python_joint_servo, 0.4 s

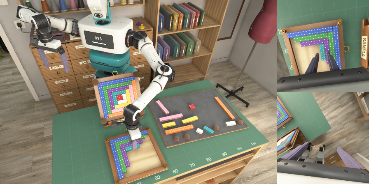R joints 126 30 -99 94 -59 97 -116, 425 -117 343, 0 0 -100, 0 -100 0, 128. L joints 74 48 -77 64 -100 86 146, 559 394 53, 0 0 -100, -77 -64 0, 35. Torso joints 392. Base. Camera 1059 621 939, -69 -27 -68, -36 93 0
right.servo_j([2.192, 0.515, -1.728, 1.644, -1.024, 1.687, -2.021])
right.gripper.move(0.128)
left.servo_j([1.286, 0.831, -1.349, 1.123, -1.748, 1.497, 2.545])
left.gripper.move(0.035)
torso.move(0.392)
base.move(0.000, 0.000, 0.000)

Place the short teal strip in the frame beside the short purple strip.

left.servo_j([1.300, 1.049, -1.321, 1.286, -1.707, 1.544, 2.318])
